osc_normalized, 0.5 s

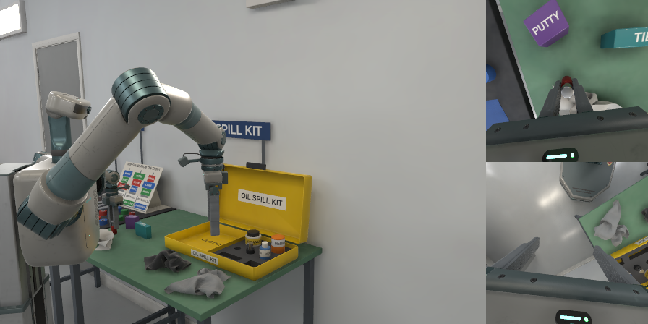R 505 -133 322, 0 0 -100, 0 100 0, 128. L 44 788 45, 0 -1 -100, 65 -76 1, 26. Base. Camera 436 -1297 697, 14 98 -16, 99 -14 -1

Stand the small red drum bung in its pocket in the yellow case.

[0.001, 0.002, 0.000, 0.000, 0.000, 0.000, -1.00, 0.000, -0.003, 0.393, 0.000, 0.000, 0.000, 0.67, 0.000, 0.000, 0.000]
